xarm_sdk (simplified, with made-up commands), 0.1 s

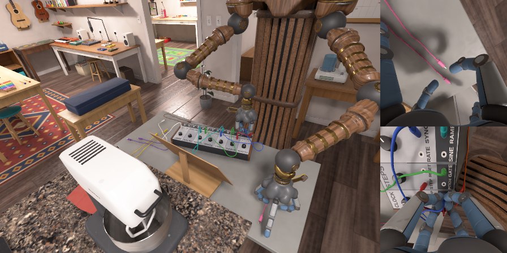R 385 -24 84, 0 1 -100, -85 53 0, 4, tips 0 -12 178, 12 2 178, -1 12 178, -11 1 178. L 774 282 59, 0 0 -100, -10 99 0, 44, tips 0 32 163, 146 0 158, 0 -32 163, -146 0 157. Base. Camera 1343 325 879, -62 -51 -59, -58 81 -9
right.set_servo_cartesian([384.5, -23.9, 83.8, 179.9, 0.3, -121.8])
right.set_gripper_position(17)
right.move_thumb(0.0, -11.8, 177.9)
right.move_index(12.4, 1.7, 178.0)
right.move_middle(-0.7, 11.7, 178.2)
right.move_ring(-11.2, 1.0, 177.7)
left.set_servo_cartesian([773.8, 282.2, 58.9, 179.9, 0.2, -174.2])
left.set_gripper_position(192)
left.move_thumb(0.0, 31.7, 162.7)
left.move_index(145.8, 0.1, 157.6)
left.move_middle(0.0, -32.1, 162.8)
left.move_ring(-146.2, -0.1, 157.5)
base.move(0.0, 0.0, 0.0)

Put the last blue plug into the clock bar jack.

right.set_servo_cartesian([384.5, -23.5, 80.3, 179.9, 0.2, -121.8])
right.set_gripper_position(0)
right.move_thumb(0.0, 24.9, 148.1)
right.move_index(-37.4, 0.4, 129.3)
right.move_middle(-0.5, -38.1, 129.4)
right.move_ring(37.6, -0.1, 130.0)
left.set_servo_cartesian([774.3, 282.5, 58.6, 179.9, 0.2, -174.2])
left.set_gripper_position(190)
left.move_thumb(0.0, 31.0, 162.2)
left.move_index(146.5, 0.1, 157.6)
left.move_middle(0.0, -32.3, 163.4)
left.move_ring(-145.6, -0.1, 157.8)
base.move(-0.1, 0.0, 0.0)
